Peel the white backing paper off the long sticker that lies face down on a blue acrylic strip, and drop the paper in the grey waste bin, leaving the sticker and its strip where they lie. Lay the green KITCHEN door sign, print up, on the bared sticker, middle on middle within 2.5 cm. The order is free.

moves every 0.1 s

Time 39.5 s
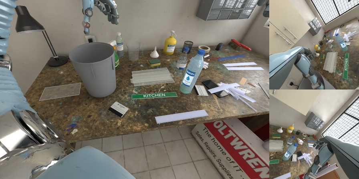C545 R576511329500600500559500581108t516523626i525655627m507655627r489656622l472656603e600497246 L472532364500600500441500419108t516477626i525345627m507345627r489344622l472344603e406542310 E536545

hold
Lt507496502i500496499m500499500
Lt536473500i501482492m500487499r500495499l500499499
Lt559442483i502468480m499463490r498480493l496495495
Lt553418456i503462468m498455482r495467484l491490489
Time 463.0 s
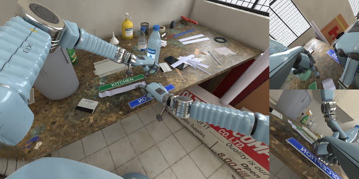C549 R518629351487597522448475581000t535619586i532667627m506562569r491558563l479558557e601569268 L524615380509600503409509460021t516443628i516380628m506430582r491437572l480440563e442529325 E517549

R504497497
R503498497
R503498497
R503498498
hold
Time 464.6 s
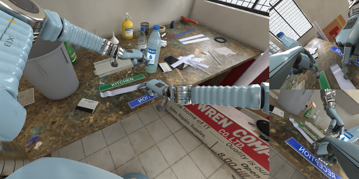C549 R520626350499600502447498585000t535619586i532667627m506562569r491558563l479558557e598548280 L509608385509600503409509460021t516443628i516380628m506430582r491437572l480440563e435523322 E517549

R498492501491501494500
R498492501491501494500
R498492502490502494500
R498492503490502494500
R497493503490501494500
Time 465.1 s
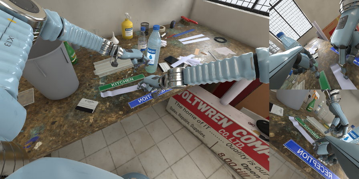C549 R520623350508599486450517585000t535619586i532667627m506562569r491558563l479558557e587529289 L509608385509600503409509460021t516443628i516380628m506430582r491437572l480440563e435523322 E517549

R498493502491501494500
R498495501
R499498500
hold
hold
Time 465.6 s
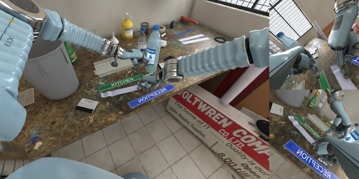C549 R519621350513597478452526584000t535619586i532667627m506562569r491558563l479558557e578520292 L509608385509600503409509460021t516443628i516380628m506430582r491437572l480440563e434523322 E517549

hold
hold
hold
hold
R501497499
R502495498
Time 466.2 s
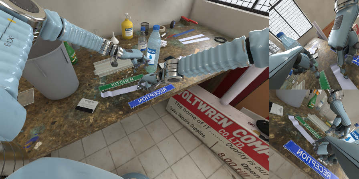C549 R519621350513597478452526584000t535619586i532667627m506562569r491558563l479558557e579520292 L509608385509600503409509460021t516443628i516380628m506430582r491437572l480440563e434523322 E517549

R503495498
R503495499
R502495499
R502495498
hold
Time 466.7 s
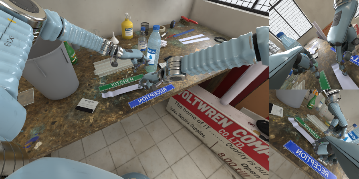C549 R521618349513597478452526584000t535619586i532667627m506562569r491558563l479558557e580518291 L509608385509600503409509460021t516443628i516380628m506430582r491437572l480440563e434523322 E517549

hold
R500500500
hold
hold
R500501500 L495502496500501502500t500503500i500497500
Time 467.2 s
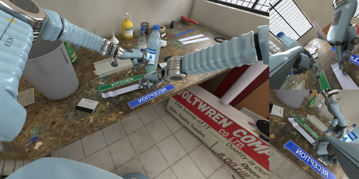C549 R521618349513597478452526584000t535619586i532667627m506562569r491558563l479558557e580518291 L509608385509600503409509460021t516443628i516380628m506430582r491437572l480440563e434523322 E517549

R501502500 L490504491499502503500t500506500i500494500
R501503500 L488504490498502504500
R501503501 L489504489498503504500t499505500i500495500
R501503501e496500502 L489504489499503504500t499504500i500496500
R501503501e496500502 L489504490499502503500t500506500i500495500
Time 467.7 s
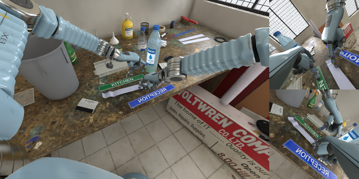C549 R521620350513597478452526584000t535619586i532667627m506562569r491558563l479558557e579519291 L502610379502600501407502464031t516449628i516372628m506431582r491437572l480440563e432519321 E517549

R500503501e498501501 L488504490499501503500t500505500i500496500
R501504500e499503501 L487504489t500506500i500495500
Re500501500 L488503489499500502500i500496500
L488502489499500502500t500506500i500494500
L489502489499500502500
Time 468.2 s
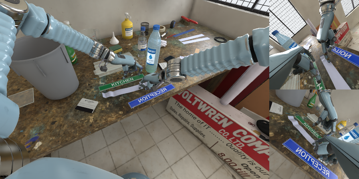C549 R521621350513597478452526584000t535619586i532667627m506562569r491558563l479558557e579519292 L496612374498600499407498465041t516456628i516366628m507431582r491437572l480440563e428517319 E517549

L489502489499500502500t500506499i500494500
L489503488499500502500
L489504487499500502500t500506499i500495500
L491504487499500502500
L492504487499500502500t500504500i500495499
